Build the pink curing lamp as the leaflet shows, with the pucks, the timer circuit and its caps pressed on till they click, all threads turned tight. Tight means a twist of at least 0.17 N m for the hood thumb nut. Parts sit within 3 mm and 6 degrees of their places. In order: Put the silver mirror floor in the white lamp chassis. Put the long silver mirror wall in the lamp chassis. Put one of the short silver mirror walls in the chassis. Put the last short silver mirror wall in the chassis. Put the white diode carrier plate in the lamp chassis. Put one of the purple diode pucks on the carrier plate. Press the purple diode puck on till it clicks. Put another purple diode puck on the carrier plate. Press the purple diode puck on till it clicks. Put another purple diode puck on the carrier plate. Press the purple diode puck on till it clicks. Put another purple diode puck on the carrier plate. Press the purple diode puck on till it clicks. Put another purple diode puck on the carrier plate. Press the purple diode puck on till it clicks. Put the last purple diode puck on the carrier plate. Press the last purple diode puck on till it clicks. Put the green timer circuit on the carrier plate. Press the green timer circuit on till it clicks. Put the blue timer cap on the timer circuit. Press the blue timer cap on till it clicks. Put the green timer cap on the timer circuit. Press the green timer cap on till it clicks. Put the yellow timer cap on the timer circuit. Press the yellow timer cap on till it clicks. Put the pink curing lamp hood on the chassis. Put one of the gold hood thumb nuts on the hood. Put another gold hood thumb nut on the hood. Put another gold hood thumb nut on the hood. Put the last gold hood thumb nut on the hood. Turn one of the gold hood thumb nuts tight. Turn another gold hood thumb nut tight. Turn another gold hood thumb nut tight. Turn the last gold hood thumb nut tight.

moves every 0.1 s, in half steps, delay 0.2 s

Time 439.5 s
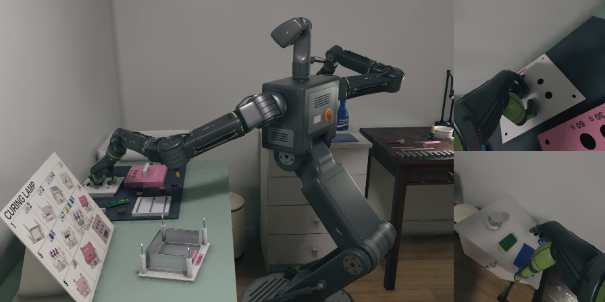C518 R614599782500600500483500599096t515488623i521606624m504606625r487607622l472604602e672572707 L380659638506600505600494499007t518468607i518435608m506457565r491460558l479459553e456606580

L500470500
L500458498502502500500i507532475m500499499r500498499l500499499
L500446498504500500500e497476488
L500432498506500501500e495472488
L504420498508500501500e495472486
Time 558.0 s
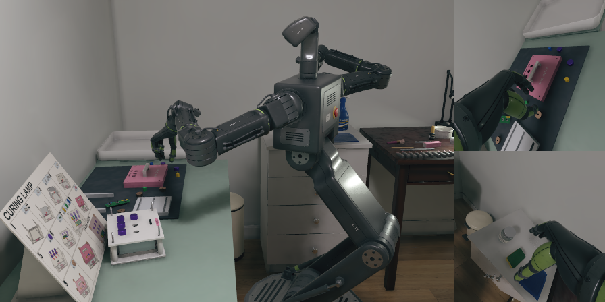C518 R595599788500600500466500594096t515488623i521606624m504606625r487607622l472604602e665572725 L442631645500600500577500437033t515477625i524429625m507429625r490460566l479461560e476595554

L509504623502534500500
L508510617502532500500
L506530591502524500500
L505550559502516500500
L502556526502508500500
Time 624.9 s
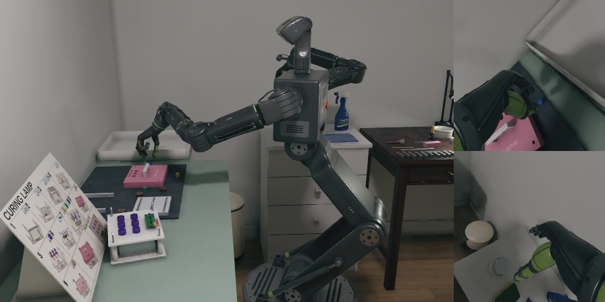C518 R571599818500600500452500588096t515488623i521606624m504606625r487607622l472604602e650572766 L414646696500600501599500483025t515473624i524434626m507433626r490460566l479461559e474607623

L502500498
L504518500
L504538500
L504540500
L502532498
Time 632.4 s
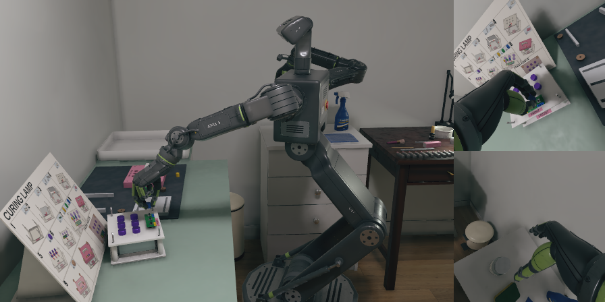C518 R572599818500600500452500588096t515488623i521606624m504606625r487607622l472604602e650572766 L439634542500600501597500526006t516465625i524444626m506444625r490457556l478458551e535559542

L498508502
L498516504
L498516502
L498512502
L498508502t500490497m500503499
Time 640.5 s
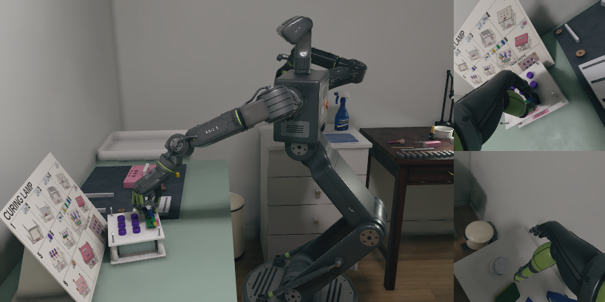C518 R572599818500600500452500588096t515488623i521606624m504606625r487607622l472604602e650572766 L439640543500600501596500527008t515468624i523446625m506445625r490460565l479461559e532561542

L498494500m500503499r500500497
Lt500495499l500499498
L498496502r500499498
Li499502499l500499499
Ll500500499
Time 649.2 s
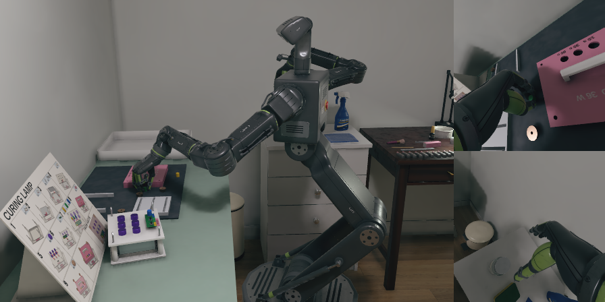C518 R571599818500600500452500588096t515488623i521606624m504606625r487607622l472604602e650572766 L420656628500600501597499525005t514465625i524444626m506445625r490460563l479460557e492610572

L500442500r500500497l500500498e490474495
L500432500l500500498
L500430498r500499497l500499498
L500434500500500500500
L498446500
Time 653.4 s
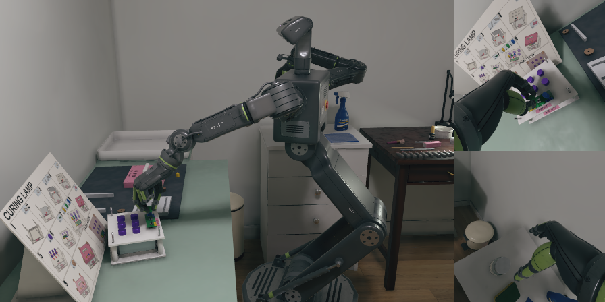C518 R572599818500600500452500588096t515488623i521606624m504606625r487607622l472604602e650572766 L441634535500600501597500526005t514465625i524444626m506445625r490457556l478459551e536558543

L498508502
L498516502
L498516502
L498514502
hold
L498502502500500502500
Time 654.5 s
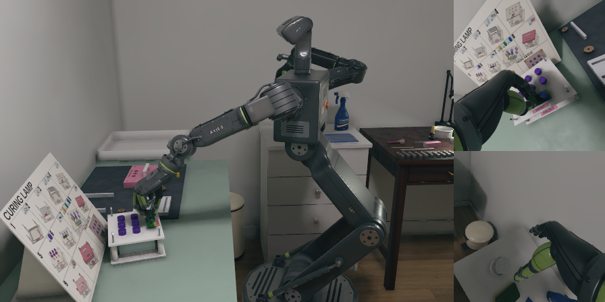C518 R572599818500600500452500588096t515488623i521606624m504606625r487607622l472604602e650572766 L441638536499600501597501526005t514465625i524444626m506445625r490457556l478459551e535559543

L500500500
L502500498
hold
L498500500
L498506502500502498500
L498512502
L498510502500500500500
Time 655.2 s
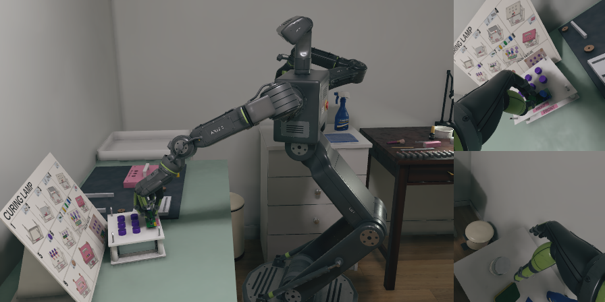C518 R572599818500600500452500588096t515488623i521606624m504606625r487607622l472604602e650572766 L441638535499600501597501526005t514465625i524444626m506445625r490457556l478459551e535559542

hold
hold
Lt502493498i499506498m500503499
Lt501498500i500502500m500501500
Lt500501500i500499500m500499500
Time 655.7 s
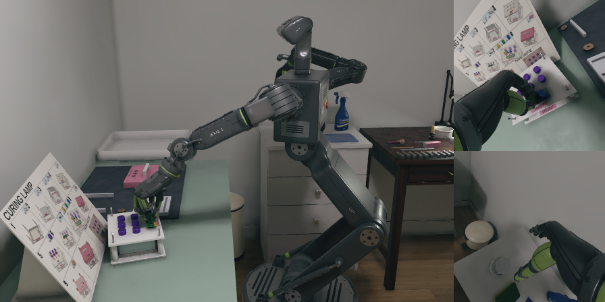C518 R572599818500600500452500588096t515488623i521606624m504606625r487607622l472604602e650572766 L441640535499600502597500525005t514465625i524444626m506446625r490457556l478459551e534559542

Lt500503500i499497500m500497500
Lt500505500i500495500m500495500
Lt501508499i500489499m500489500r500502503l501501504
Lt501505499i500492499m500491500r500503504l500501503
Lt501502500r500502507l501502506
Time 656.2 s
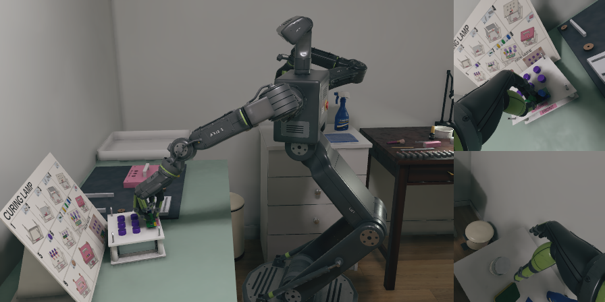C518 R572599818500600500452500588096t515488623i521606624m504606625r487607622l472604602e650572766 L441640535499600502597500525014t514469625i524440626m506441625r490457556l478459551e534559542

L500496502i499500500m500499500l500501503
L500488502t500499500r500500504l500500503
L498478500t501500500i500500501m501499500l500500502
L500476500500500498500t500501500i500499500r500500502
L502480502501500494500t500501500
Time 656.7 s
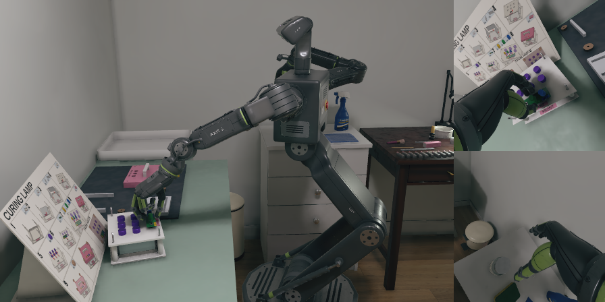C518 R571599817500600500452500588096t515488623i521606624m504606625r487607622l472604602e650572766 L441638535499600501597500525023t515473624i523434625m506434625r490460564l478460557e535559543

L506486501503500488500l501500501
L510492499503500484500
L510494499506500480500
L512496499506500478500
L508502501503500484500
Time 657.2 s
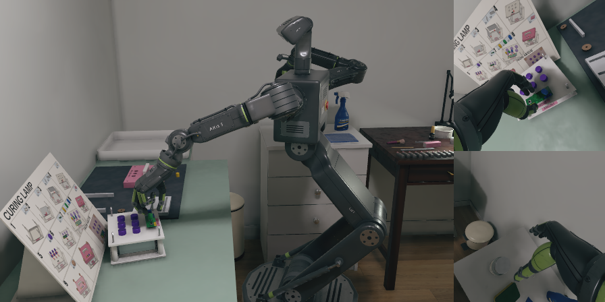C518 R572599818500600500452500588096t515488623i521606624m504606625r487607622l472604602e650572766 L444635535509600503596490525025t515474624i524433625m507433625r490460566l479461559e534559542

L504510500503500492500
L502516502
L502522500500500498500
L502530500
L504538502i501498502
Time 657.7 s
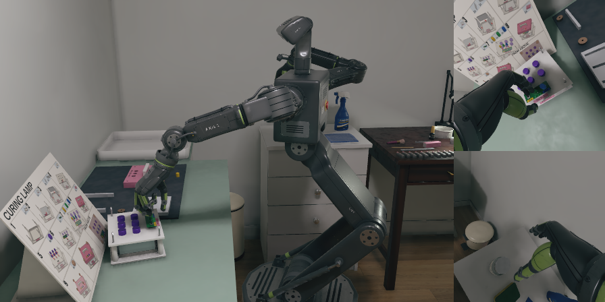C518 R572599818500600500452500588096t515488623i521606624m504606625r487607622l472604602e650572766 L446635535517598507595481525025t515474624i523435624m507433625r490460566l479461559e532561542

L504544502i501495503
L506550501i501492504
L508548501i502486505
Li503479506
Li504473507
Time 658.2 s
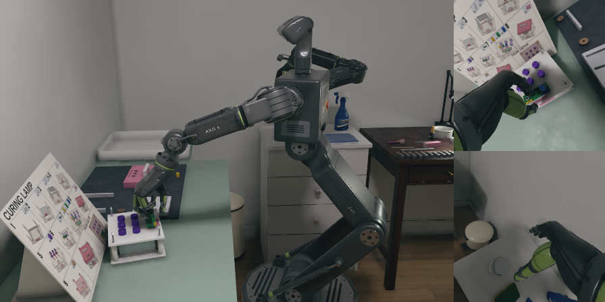C518 R572599818499600500452500588096t515488623i521606624m504606625r487607622l472604602e650572766 L445638535516598507595483525017t515473624i521450620m507433625r490460566l479461559e531562542

Li504470507
Li505467508
L504536498i505464507
L502524498i506461507
L502510500i506460506
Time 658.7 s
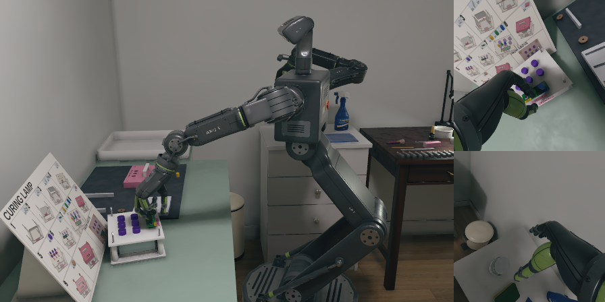C518 R572599818499600500452500588096t515488623i521606624m504606625r487607622l472604602e650572766 L446638535516598507595483525018t515473624i522448621m507433625r490460566l479461559e532562542

L500494500i505460504
L496484500t500498500i505465502m500502500
L488488501498500504500i504469500
L484496503495500510500
L486502505495500516500i502491499
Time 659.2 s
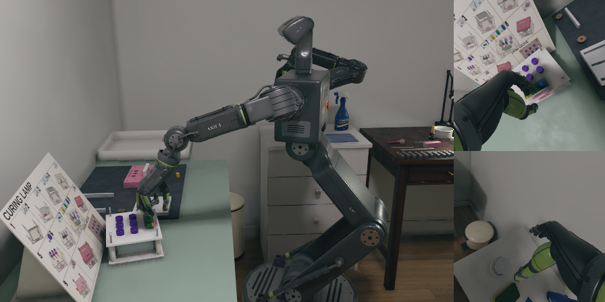C518 R571599818500600500452500588096t515488623i521606624m504606625r487607622l472604602e650572767 L446634535518598506595481525032t515473624i526418627m507434625r490460566l479461559e533560542

L486504505494500520500i498515501
L486502503494500520500i496526500
L488504505497500516500i497523499
L492512505497500510500i498513498
L496518504
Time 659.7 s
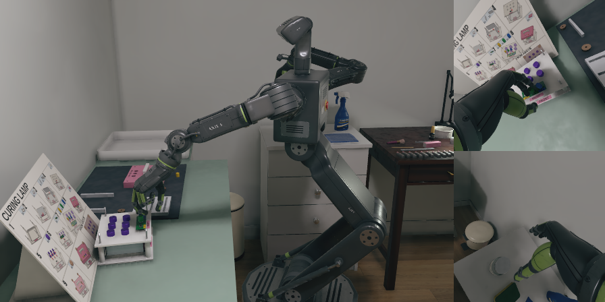C518 R572599818500600500452500588096t515488623i521606624m504606625r487607622l472604602e650572766 L442635535503600502597497525026t515472624i525426627m507435625r490460566l479461559e535558543

L498520502
L500520502i500501500
L500520502m500496502
Lt500496500i500505500m500500502
Lt500495500
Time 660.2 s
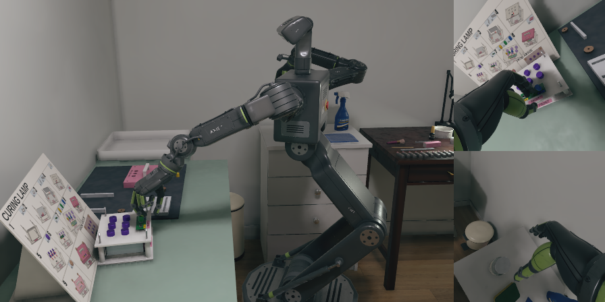C518 R572599818499600500452500588096t515488623i521606624m504606625r487607622l472604602e650572766 L441638536499600500597501525020t515471624i524434625m506438623r490460566l479461559e534559543

Lt500495500i500505500m500500503
Lt500495500i500505500m500500503
Lt500496500i500505500m500500503
Lt500496500i500505500m500501502
Lt500495500i500505500m500501502
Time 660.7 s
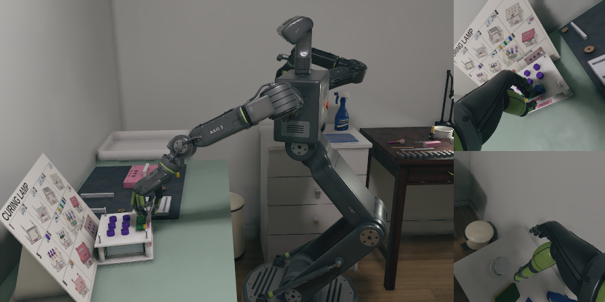C518 R572599818500600500452500588096t515488623i521606624m504606625r487607622l472604602e650572766 L441638536498600500597502525009t515465624i524441625m506442624r490460566l479461559e534559543

Li500505500m500502502
Lt500495500i500505500m500502502
Lm500503501
L500508504t500496499i499503499m501500500
L500506504t500492497i498505498m500502499r500500497l500500498
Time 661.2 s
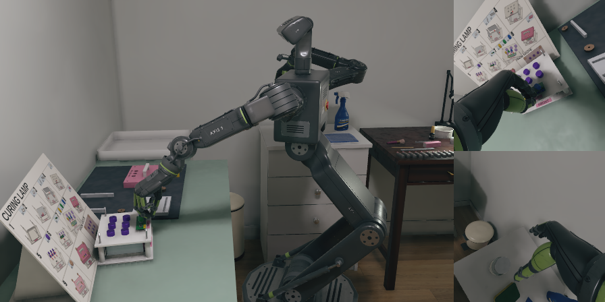C518 R572599818500600500452500588096t515488623i521606624m504606625r487607622l472604602e650572766 L441639535499600500597501525000t515459625i524448626m506448625r490460566l479461559e534559543

L500504504t500495498i499503498m500501499
Lt500495499i499503499r500500497l500500497
Lr500499498
L500502502r500499498l500499498
hold
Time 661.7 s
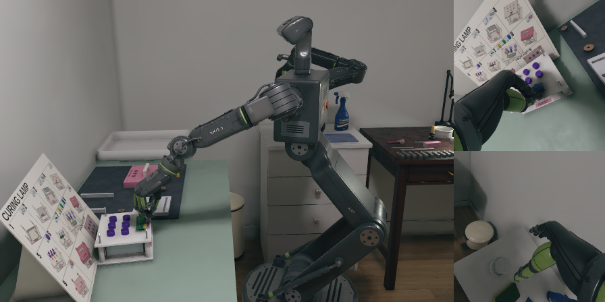C518 R572599818500600500452500588096t515488623i521606624m504606625r487607622l472604602e650572766 L441639536499600501597500525000t515458624i524449626m506449624r490460563l479461556e534559543

Lm500501500
Li500503499
hold
hold
Ll500500501
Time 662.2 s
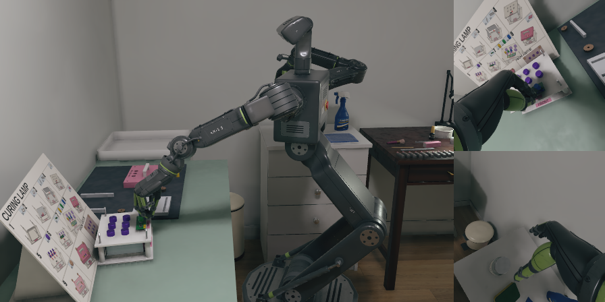C518 R572599818500600500452500588096t515488623i521606624m504606625r487607622l472604602e650572766 L441639536500600501597500525000t515457625i524449626m506448625r491459561l479460555e534559543

Lt500497499i499502499m500501500
Lt500503499i500497500m500496500r499500502
Lt500511500i501489500m500489500l501501503
L498504502t500515500i501483501m500485501
Lt500513500i499487500m500485501r500500502l500501503
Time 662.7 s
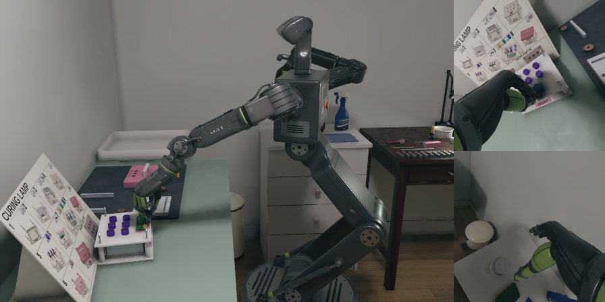C518 R572599818500600500452500588096t515488623i521606624m504606625r487607622l472604602e650572766 L441639536500600501597500525000t515460624i524446626m506446624r490459562l479460557e534559543

Lm500486502r500500502
L496504504i499499499m501487503
Lm501488503r500501501
L494500505m501488504r500501501
L494486505m501488504
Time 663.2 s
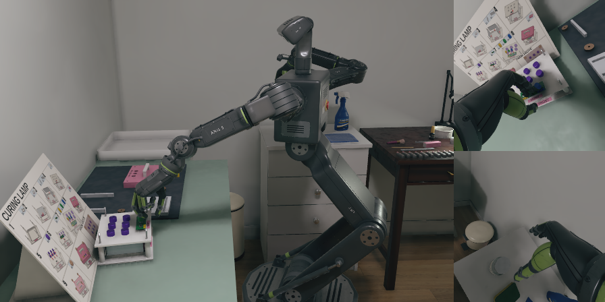C518 R572599818500600500452500588096t515488623i521606624m504606625r487607622l472604602e650572766 L442638535500600500597500526023t515473624i524433625m506437623r490459565l478461559e534559543

L495474506
L496468504
L498470502m501497501
L500480502m500506499
Lm500508498
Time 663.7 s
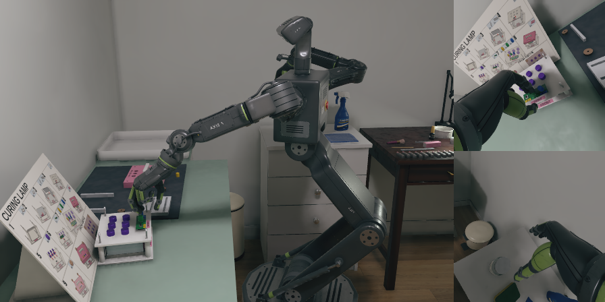C518 R571599818500600500452500588096t515488623i521606624m504606625r487607622l472604602e650572766 L441632536500600501597500525029t515473624i524433625m507425627r490460566l478461560e536557543

hold
hold
hold
hold
hold
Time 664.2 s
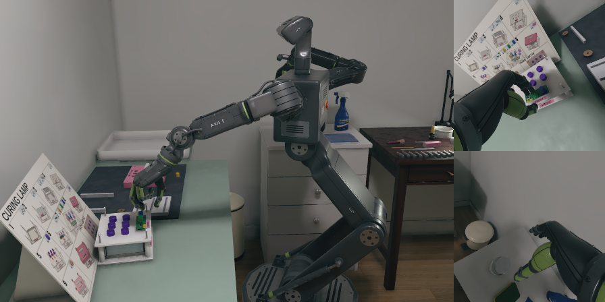C518 R572599818500600500452500588096t515488623i521606624m504606625r487607622l472604602e650572766 L441632536500600501597500525025t515473624i524433625m507433625r490460566l478461560e536557543

hold
L488506497500504500500
L477512492500508500500t500495499i500502499m499502499r500500499l501500499
L471516491500510500500t500499500i500501500m499501500r500500501l501500500
L471516491500510500500t500495499i500502500m500502500r500500499l501500499
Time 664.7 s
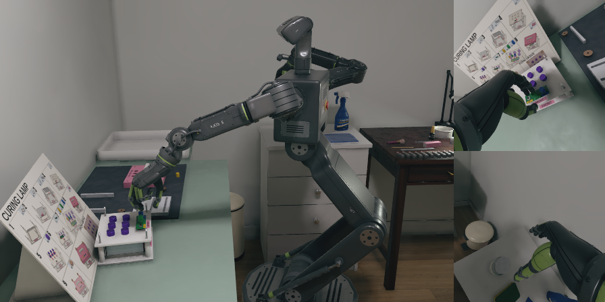C518 R572599818500600500452500588096t515488623i521606624m504606625r487607622l472604602e650572766 L439633535500600501597500522024t515473624i524434625m507433625r490460566l478461559e534559542

L478518494500508500500t500496499i500502500m500502500r500500497l500500497
L488520497t500499500i500499500m501500500r500499500l500500501
L496520500t500497500i500501500m500502500r500500499l500500499
L498518502t500503501i500499500m500500501r500500502l500500502
L498510502t500503501
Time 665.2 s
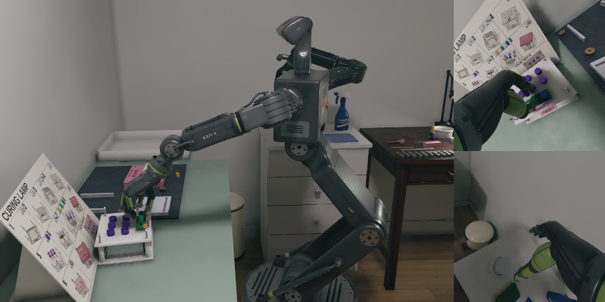C518 R572599817500600500452500588096t515488623i521606624m504606625r487607622l472604602e650572766 L434639533500600501599500517018t515468623i524435625m507435625r490460565l479461559e530565542

hold
hold
Lt500495500i500503500m500506499
Lm500506500
Lt500495500i500503501m500505500
Lt500496500i500503500m500505500
